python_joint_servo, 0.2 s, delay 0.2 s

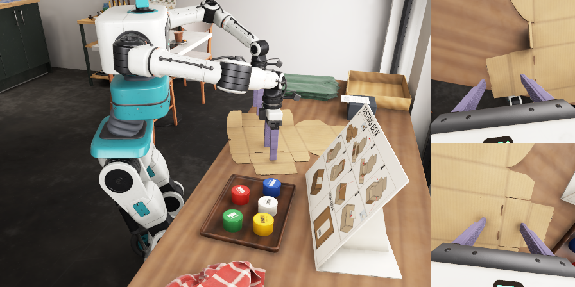R joints 85 26 -106 85 85 -74 62, 492 -136 17, 0 -5 -100, -2 -100 5, 99. L joints 96 36 -117 89 98 -64 48, 500 198 42, 0 -5 -100, -3 -100 5, 100. Torso joints 355. Base. Camera 224 -1336 685, 5 88 -47, 100 -7 -1
right.servo_j([1.485, 0.455, -1.847, 1.488, 1.491, -1.298, 1.079])
right.gripper.move(0.099)
left.servo_j([1.675, 0.633, -2.048, 1.553, 1.705, -1.120, 0.833])
left.gripper.move(0.100)
torso.move(0.355)
base.move(0.000, 0.000, 0.000)

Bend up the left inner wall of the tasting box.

right.servo_j([1.472, 0.425, -1.865, 1.461, 1.476, -1.303, 1.098])
right.gripper.move(0.100)
left.servo_j([1.612, 0.613, -2.054, 1.507, 1.677, -1.079, 0.814])
